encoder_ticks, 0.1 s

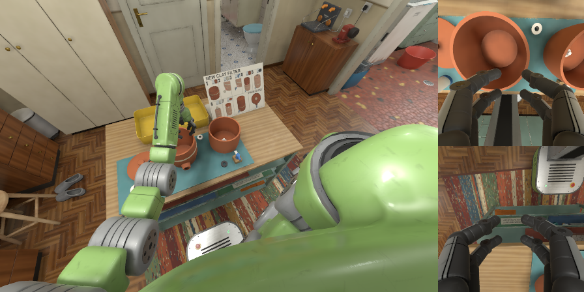R joints 67 -52 86 76 125 141 -32, 195 -466 166, 0 0 -100, 0 100 0, 31, tips 18 -24 146, 18 23 147, -18 23 147, -18 -23 147. L joints -26 36 24 58 105 165 -139, 575 -45 247, 0 0 -100, 0 -100 0, 30, tips 18 23 147, 18 -23 147, -18 -23 147, -18 23 147. Torso joints 809. Base. Camera 98 -30 822, 50 -20 -84, -38 -93 0
2811,1454,3022,2912,3474,3652,1687,31,18,-24,146,18,23,147,-18,23,147,-18,-23,147,1752,2456,2323,2711,3238,3926,462,30,18,23,147,18,-23,147,-18,-23,147,-18,23,147,809,0,0,2048

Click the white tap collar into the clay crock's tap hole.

2811,1452,3023,2914,3474,3652,1687,31,18,-24,146,18,23,146,-18,23,146,-18,-23,146,1753,2454,2324,2712,3238,3927,461,31,18,23,146,18,-23,147,-18,-23,147,-18,23,147,809,0,0,2048
